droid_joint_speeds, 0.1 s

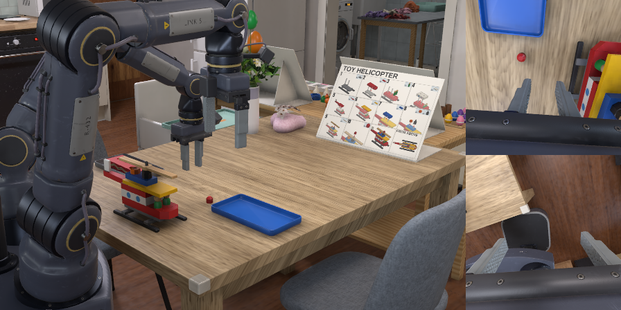R joints -24 5 -6 91 -19 91 19, 385 -203 357, 0 0 -100, 0 -100 0, 110. L joints -10 39 -19 82 -9 59 -74, 536 254 127, -1 0 -100, -96 -27 1, 36. Torso joints 465. Base. Camera -161 -1186 693, 47 82 -32, 87 -50 0

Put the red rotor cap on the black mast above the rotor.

[0.00, 0.00, 0.00, 0.00, 0.00, 0.00, 0.00, 0.00, 0.21, 0.59, 0.08, -0.54, 0.08, -0.08, -0.05, 0.67, 0.000, 0.000, 0.000, 0.00]
